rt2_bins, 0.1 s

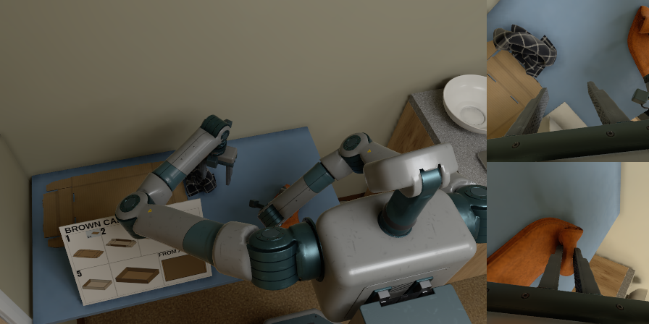R 521 -8 34, 56 -52 -64, 48 -43 77, 20. L 572 263 177, 0 0 -100, -50 -87 0, 74. Base. Camera -306 437 1550, 55 -17 -82, -24 -97 4

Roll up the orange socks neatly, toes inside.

0 130 126 131 128 128 128 175 128 128 128 128 128 128 108 128 128 128
